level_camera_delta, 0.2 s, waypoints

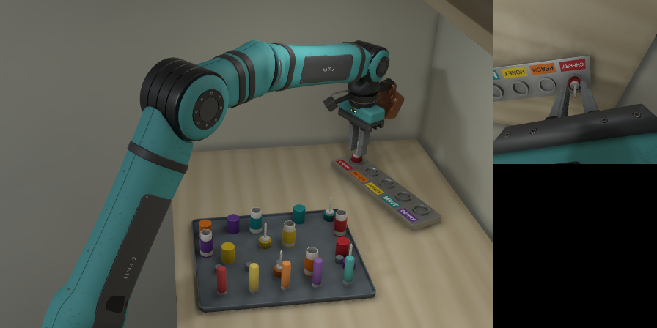R 272 765 1375, 0 100 0, -55 0 84, 22. Camera 823, 0 51 86, 100 0 0

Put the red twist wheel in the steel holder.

R500499500
